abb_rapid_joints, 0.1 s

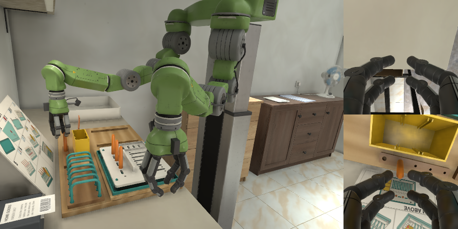R joints -8 38 23 43 133 130 36, 649 -112 898, 0 0 -100, -26 97 0, 21, tips 19 -19 147, 18 19 147, -18 18 147, -18 -18 147. L joints 36 -8 81 41 64 -152 27, 437 460 956, 0 0 -100, -100 1 0, 18, tips 18 16 146, 18 -17 147, -18 -17 147, -18 17 147. Torso joints 712. Base. Camera 653 882 1274, -45 -85 -28, -89 45 7
T_ROB_R: MoveAbsJ [-8.4,37.8,23.2,42.5,133.1,130.1,36.4], vmax, fine, tool0;
T_ROB_R: g_MoveTo 21.5;
T_ROB_R: Set_thumb [18.8,-18.8,146.9];
T_ROB_R: Set_index [18.4,18.6,146.7];
T_ROB_R: Set_middle [-18.4,17.8,146.7];
T_ROB_R: Set_ring [-18.4,-18.3,146.7];
T_ROB_L: MoveAbsJ [36.5,-8.0,81.1,41.3,63.7,-152.1,26.7], vmax, fine, tool0;
T_ROB_L: g_MoveTo 17.5;
T_ROB_L: Set_thumb [18.5,16.4,146.3];
T_ROB_L: Set_index [18.4,-17.1,146.8];
T_ROB_L: Set_middle [-18.4,-16.8,146.8];
T_ROB_L: Set_ring [-18.4,16.7,146.5];
Set_torso [711.6];
Set_base [0.0,0.0,0.0];

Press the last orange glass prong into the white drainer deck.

T_ROB_R: MoveAbsJ [-8.3,37.8,22.1,42.8,134.1,128.5,37.3], vmax, fine, tool0;
T_ROB_R: g_MoveTo 10.9;
T_ROB_R: Set_thumb [18.8,-12.9,146.9];
T_ROB_R: Set_index [18.4,13.5,146.8];
T_ROB_R: Set_middle [-18.4,12.7,146.7];
T_ROB_R: Set_ring [-18.4,-13.2,146.7];
T_ROB_L: MoveAbsJ [36.5,-8.0,81.0,41.3,63.7,-152.1,26.7], vmax, fine, tool0;
T_ROB_L: g_MoveTo 17.4;
T_ROB_L: Set_thumb [18.5,16.3,146.3];
T_ROB_L: Set_index [18.4,-17.0,146.8];
T_ROB_L: Set_middle [-18.4,-16.7,146.9];
T_ROB_L: Set_ring [-18.4,16.4,146.5];
